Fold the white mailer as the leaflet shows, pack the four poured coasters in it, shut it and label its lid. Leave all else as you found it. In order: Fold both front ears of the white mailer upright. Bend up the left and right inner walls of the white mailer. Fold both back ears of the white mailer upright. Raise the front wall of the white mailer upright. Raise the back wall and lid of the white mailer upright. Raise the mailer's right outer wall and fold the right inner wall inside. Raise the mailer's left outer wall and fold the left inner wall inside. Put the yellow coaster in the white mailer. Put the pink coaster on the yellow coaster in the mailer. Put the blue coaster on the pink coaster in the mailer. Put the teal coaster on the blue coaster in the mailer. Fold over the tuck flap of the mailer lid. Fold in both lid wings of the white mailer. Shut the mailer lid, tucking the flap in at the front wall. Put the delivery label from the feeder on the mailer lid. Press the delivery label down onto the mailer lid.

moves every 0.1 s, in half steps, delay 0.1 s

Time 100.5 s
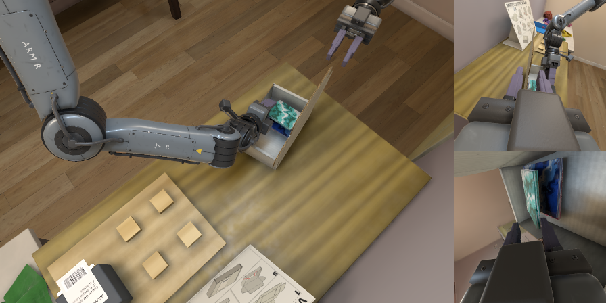C566 R522683364546556569469583453047e425607308 L560640371447526420417500555030e554582480

R500498500500500500540
R500500500500500500527
hold
R500500500
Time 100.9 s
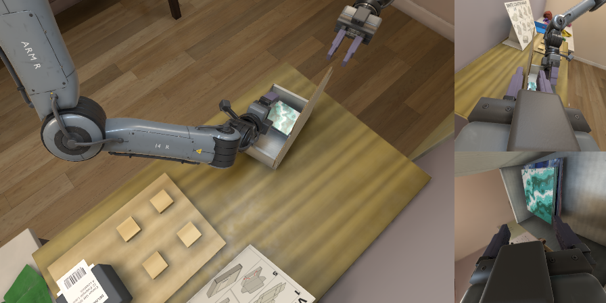C566 R522683363546556569469583453094e425607308 L560640371447526420417500555030e554582480

hold
hold
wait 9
R493496492499500502500 L488500485
R487490482 L476500469
